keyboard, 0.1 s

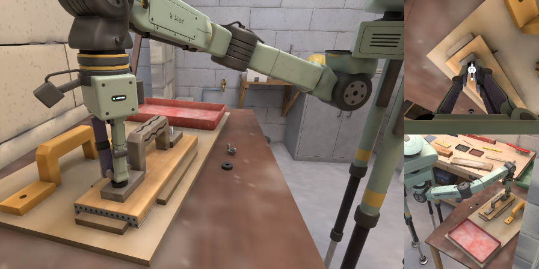R -130 195 330, 0 100 0, -61 0 79, 14. Base. Camera 1169, 1 38 93, 100 -2 0

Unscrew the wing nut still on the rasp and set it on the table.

> q12 x14
